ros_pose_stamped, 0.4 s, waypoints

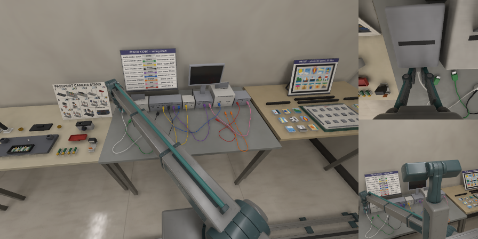R 883 535 905, 2 0 -100, -1 -100 0, 12. Base. Camera 33 162 1659, 68 -7 -73, -10 -100 0
pose: {position: {x: 0.8833, y: 0.5347, z: 0.9050}, orientation: {x: -1.000, y: 0.003, z: -0.009, w: 0.001}}
gripper: {position: 0.0121}
base: {forward: 0.0000, left: 0.0000, turn_left: 0.000}

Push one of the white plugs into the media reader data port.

pose: {position: {x: 0.8856, y: 0.5346, z: 0.9049}, orientation: {x: -1.000, y: 0.003, z: -0.012, w: -0.001}}
gripper: {position: 0.0002}
